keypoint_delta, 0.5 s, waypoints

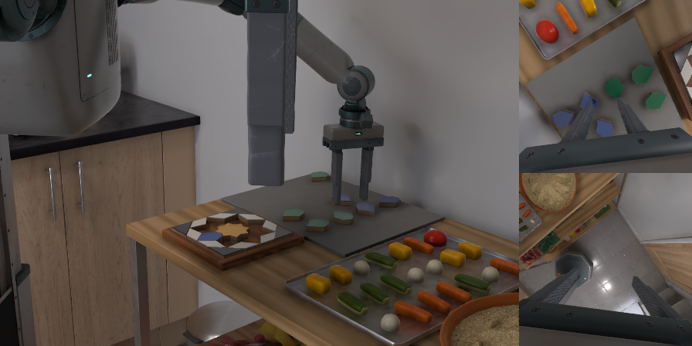R 12 155 549, 0 100 0, -10 0 -100, 128. L 211 571 1562, -1 100 -2, -95 -1 -32, 56. Base. Camera 1487, 0 32 95, 100 -1 0

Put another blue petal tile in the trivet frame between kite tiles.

R500500500499500500499500500 L532508530507501489497500513 B500500500
